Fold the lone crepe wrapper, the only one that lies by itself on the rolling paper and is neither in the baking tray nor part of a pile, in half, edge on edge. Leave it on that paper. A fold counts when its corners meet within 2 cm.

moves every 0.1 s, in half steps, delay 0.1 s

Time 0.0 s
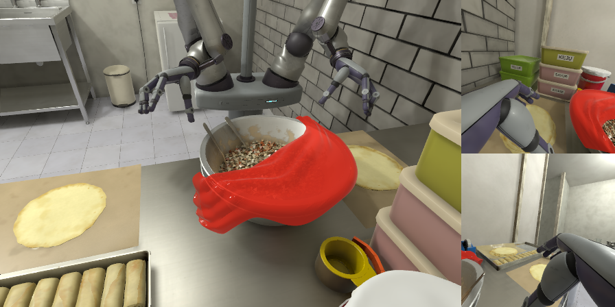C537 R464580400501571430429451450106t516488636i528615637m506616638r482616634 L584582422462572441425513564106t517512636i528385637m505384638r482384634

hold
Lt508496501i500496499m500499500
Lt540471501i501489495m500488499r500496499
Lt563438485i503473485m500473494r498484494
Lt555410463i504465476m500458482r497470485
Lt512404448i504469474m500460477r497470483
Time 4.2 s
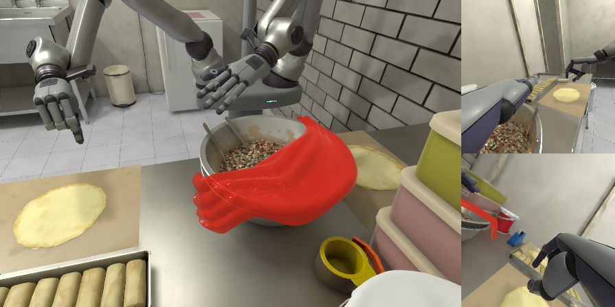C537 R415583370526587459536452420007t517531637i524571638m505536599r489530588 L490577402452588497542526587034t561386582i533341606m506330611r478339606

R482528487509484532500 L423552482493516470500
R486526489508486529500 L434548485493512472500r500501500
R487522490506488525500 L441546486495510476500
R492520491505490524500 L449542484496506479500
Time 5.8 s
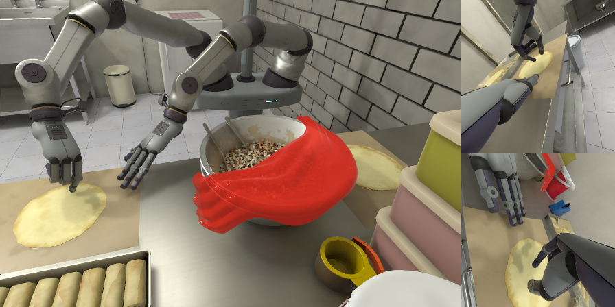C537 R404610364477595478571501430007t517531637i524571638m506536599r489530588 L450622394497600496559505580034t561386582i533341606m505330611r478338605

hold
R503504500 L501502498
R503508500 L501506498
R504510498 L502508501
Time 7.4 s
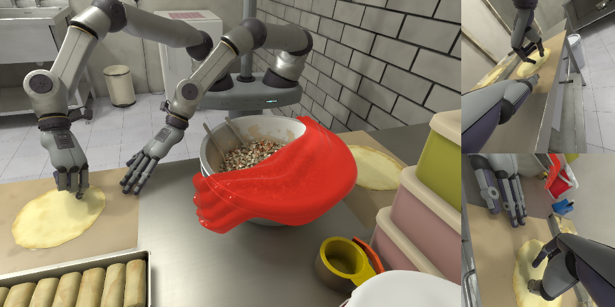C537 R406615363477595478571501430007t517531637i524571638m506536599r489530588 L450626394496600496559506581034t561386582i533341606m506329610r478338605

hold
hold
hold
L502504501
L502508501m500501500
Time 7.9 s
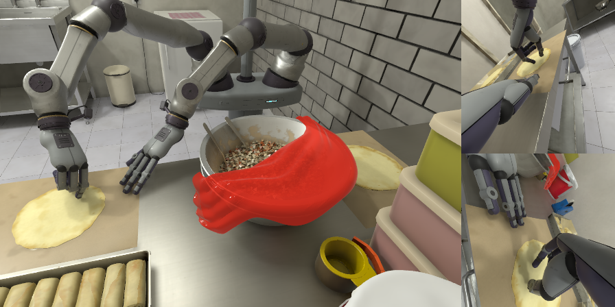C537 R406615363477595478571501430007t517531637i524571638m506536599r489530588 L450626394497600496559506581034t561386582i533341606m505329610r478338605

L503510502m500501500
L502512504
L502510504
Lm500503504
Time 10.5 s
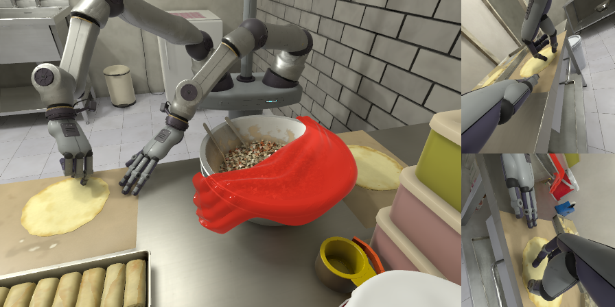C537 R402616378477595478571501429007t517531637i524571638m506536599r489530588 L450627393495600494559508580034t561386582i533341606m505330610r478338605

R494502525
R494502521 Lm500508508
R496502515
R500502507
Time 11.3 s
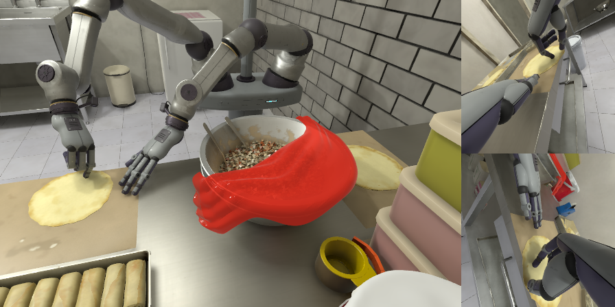C537 R401616384477595478571501429007t517531637i524571638m506536599r489530588 L450627393495600494559508580034t561386582i533341606m506330611r478338605

R500490500i500500501 Lm500507508
R501488496
R502488491i500499500 Lm500506507
R502494487i500500499
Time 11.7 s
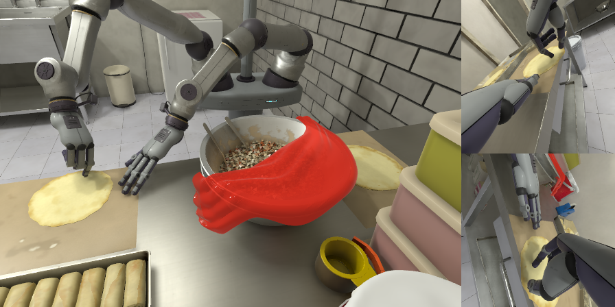C537 R401614383477595478571501429007t517531637i524571639m506536599r489530588 L449627393495600494559508580034t561386582i533341606m505331612r478338605

R504500485
R504506485
R502510487
R500510493 Lm500506506
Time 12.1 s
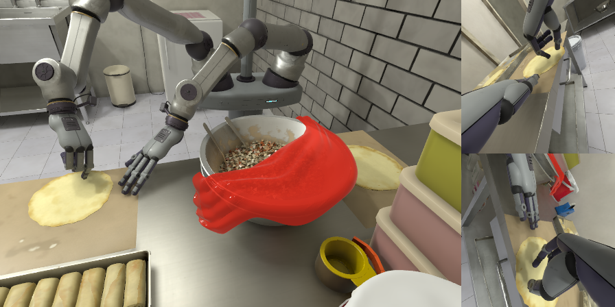C537 R402615380477595479571501430007t517531637i524571638m506536599r489530588 L449627393495600494559508580034t561386582i533341606m506331612r478338605

R500510497 Lm500505506
hold
hold
Lm500505506
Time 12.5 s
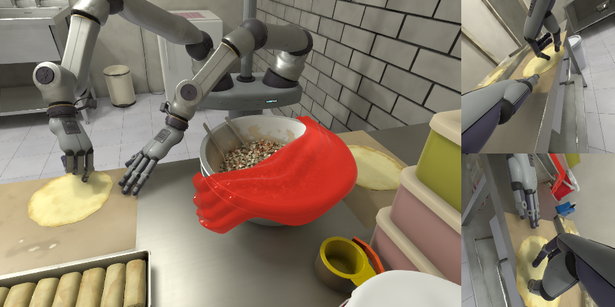C537 R402616379477595478571501429007t517531637i524571638m505536599r489530588 L450627393495600494559508580034t561386582i533341606m505330611r478338605

Lm500504505
Lm500504504
Ri500500501 Lm500504504
R500502500 Lm500504503
Lm500505504
R498504506 Lm500506506
R496502512
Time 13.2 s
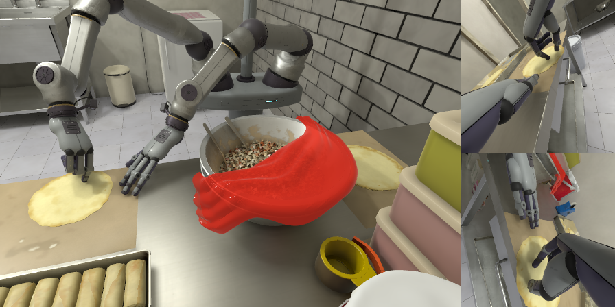C537 R402616379477595478571501430007t517531637i524571639m505536599r489530588 L450627393496600494559507580035t561386582i533341606m506329608r478338605

R494502518 Lm500507508
R496502522 Lm500507508
R496502519i500499499 Lm500507509
R496502515
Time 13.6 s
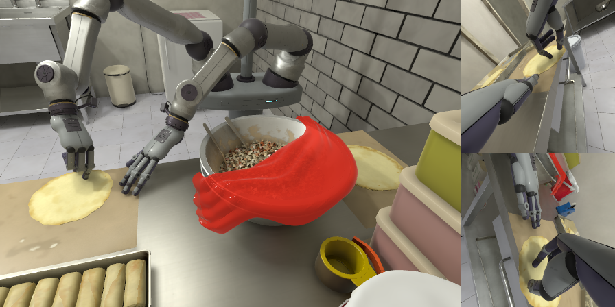C537 R401616383477595478571501430007t517531637i524572639m506536599r489530588 L450627393496600494559507580034t561386582i533341606m506329609r478338605

R497502508 Lm500508509
hold
hold
Lm500506507
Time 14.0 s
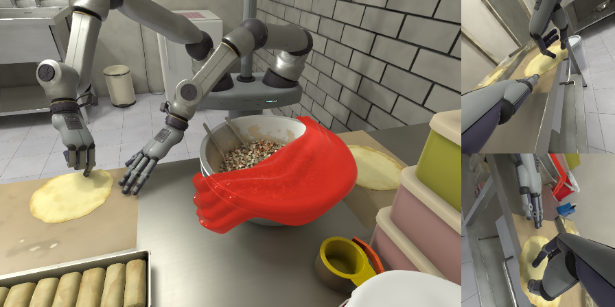C537 R400616385477595478571501429007t517531637i524571638m506536599r489530588 L450627393495600494559508580034t561386582i533341606m505331611r478338605

hold
R500502500
hold
R499502504
R498504509 L507512510505500496500m500505506
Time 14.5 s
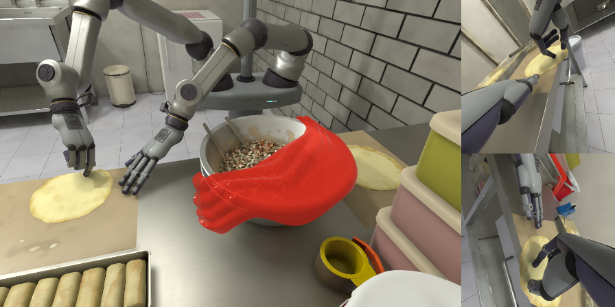C537 R401616385477595478571501429007t517531637i524571638m506536599r489530588 L449627393495600494559508580034t561386582i533341606m505331612r478338605

R497502510
R497502510
R497502508
R498502503500498500500 Lm500506506
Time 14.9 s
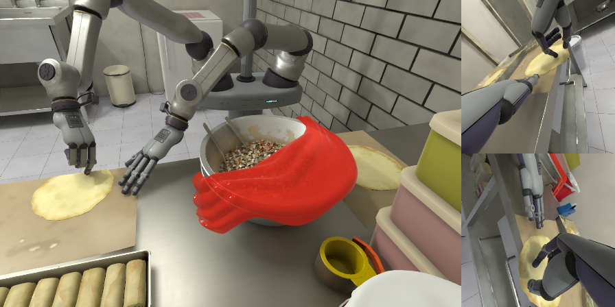C537 R400616387477595478571501429007t517531637i524571638m506536599r489530588 L449627393495600494559508580034t561386582i533341606m505330611r478338605

hold
hold
Ri500500501
hold
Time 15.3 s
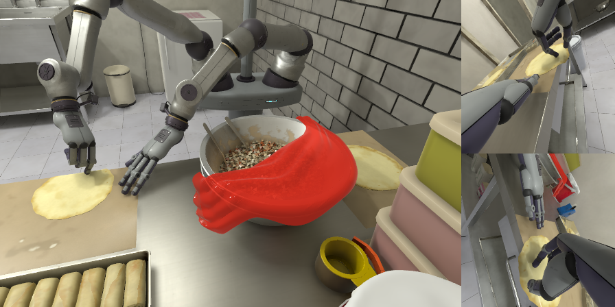C537 R400616387477595478571501430007t517531637i524571639m505536599r489530588 L450627393496600494559507580034t561386582i533341606m506330610r478338605

hold
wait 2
R503494500498502496500 L508500509
R504486501497504490500t500499500i500502500 L508492509504500498500
R498482503495506484500t500493500i501507499 L507486508503500500500
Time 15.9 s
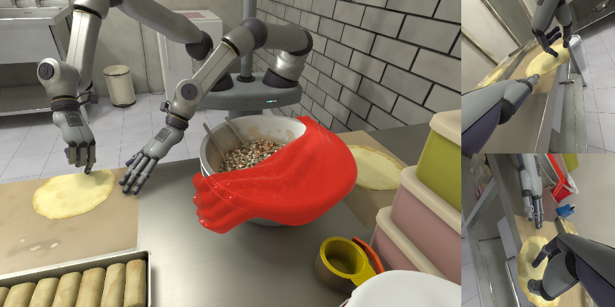C537 R401615387480595477570497429007t517531637i524571639m506536599r489530588 L450626393496600495559507580033t561386582i533341606m506333613r478338605

R488486506492508477500t500490500i501511499 L504480505500502500500m500503504
R482490511488508473500t500491500 L502472504499502502500m500499500
R479492514486508472500 L502466504500502503500m500496495
R477496518482510471500i500501500 L504466505499502504500m500495494
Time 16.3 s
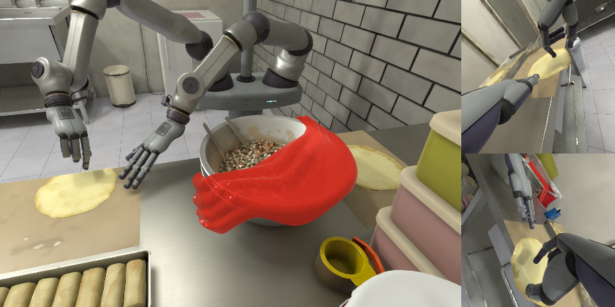C537 R398612389497595470564478426022t517521637i525582638m506536599r489530588 L451620394494600494560508579032t561386582i533341606m506333615r478338605

R474500518478510473500 L505466506499502504500
R476506519474512475500 L508464509501502506500
R478512519472512477500 L509462512501504506500
R483518520472512481500 L515462514502506507500
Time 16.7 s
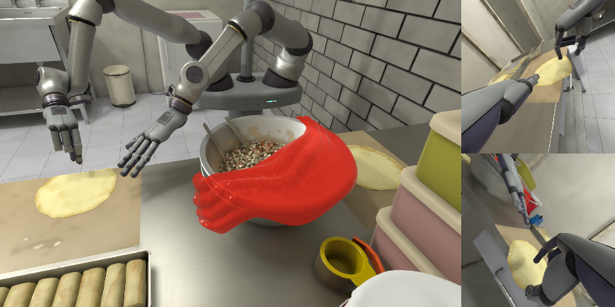C537 R393613392512587452551453428023t517520637i525582638m506536599r489530588 L452612396490599494562511578034t561386582i533341606m506330611r478338605

R486522519470514483500 L518464519502506507500
R491524516469516484500 L522468521505504506500
R493526512468518489500 L522472524505504506500
R498526509470520490500 L525476526507506508500
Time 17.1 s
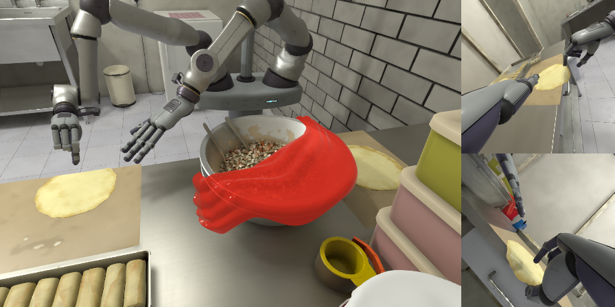C537 R390617395513572432537433436023t517520637i525582638m506536599r489530588 L456605400485599497564512576034t561386582i533341606m505330611r478338605

R500526507470520490500 L528478533507506508500
R500522503472520491500 L528482533507506508500
R503520500472522491500 L526484532507506510500
R508516493472522491500 L530488533509504512500
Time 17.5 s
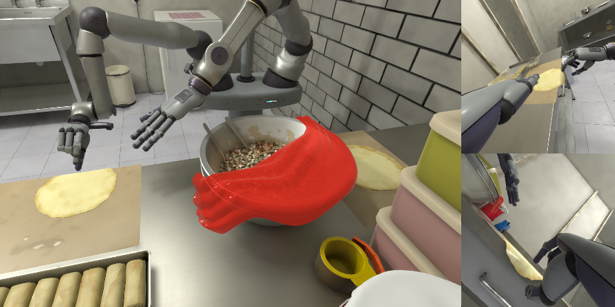C537 R390621396505555417522418447023t517520637i525582638m505536599r489530588 L461600406478598502567513573034t561386582i533341606m505330611r478338605

R507514490472520491500 L531490536509504512500
R507512490473518490500 L529492534509506512500
R507508490477518490500 L529494532509504512500
R510506487479516492500 L532494531510504513500
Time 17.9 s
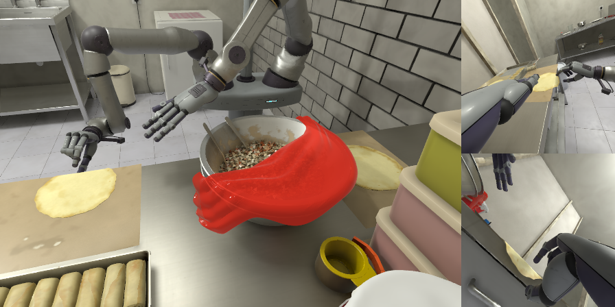C537 R391623393496538408509408462023t517520637i525582638m506536599r489530588 L467598413470595509567515572034t561386582i533341606m506330611r478338605

R510506483480514493500 L529494532509504514500
R515504474488512496500 L524498528509504512500
R516498472497508498500 L519498522507502510500
R514490475500506500500 L520500520507502510500
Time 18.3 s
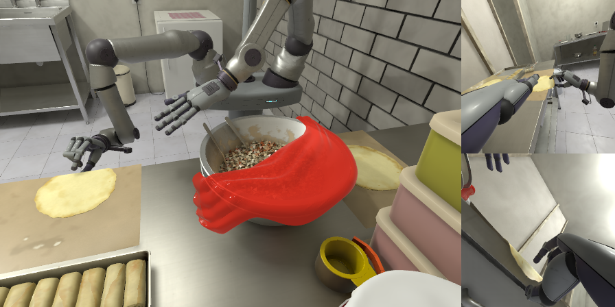C537 R394623388489529405503405470023t517520637i525582638m505536599r489530588 L473597419461591515568517572034t561386582i533341606m505330611r478338605

R509484484 L518498519507502510500
R504482495500504500500 L515498516507500508500
R498482503 L510500513505500506500
R496484505 L510500510505502506500
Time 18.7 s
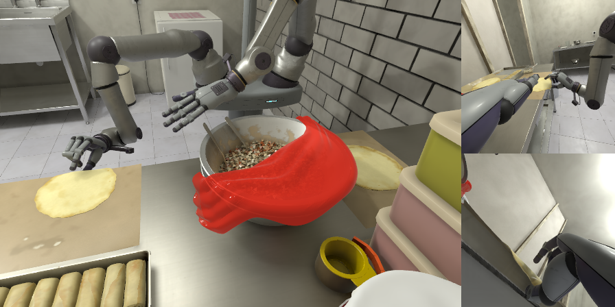C537 R394619387486529405502405470023t517520637i525582638m506536599r489530588 L476596423455588519567519572034t561386582i533341606m506330611r478338605

R496488505 L510500510504502505500
L505500506502500504500
R499498502
hold
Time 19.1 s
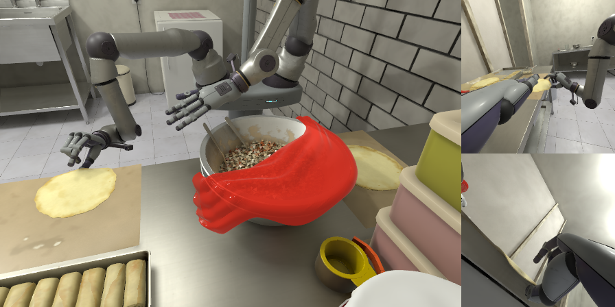C537 R394618387487530405502405470023t517520637i525582638m506536599r489530588 L477596424453586521567519572034t561386582i533341606m506330611r478338605

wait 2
Rt500504500i500498500
R499502504t500506500i500496500
R498504506
Rt500505500i500496500
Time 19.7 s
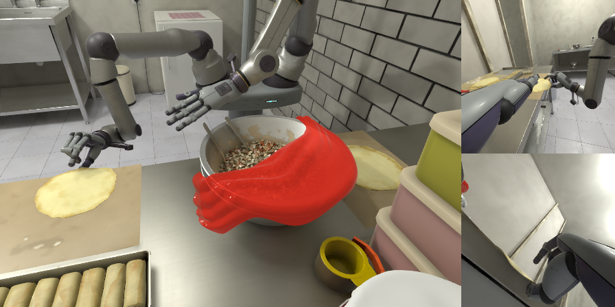C537 R394618388487529405502405470016t517525637i525579638m506536599r489530588 L477596424453586521567519572034t561386582i533341606m506330611r478338605

R499502504t500504500i500496500
R499502504t500504500i500496500
R496502505t500504500i500496500
R498502503t500505500i500496500
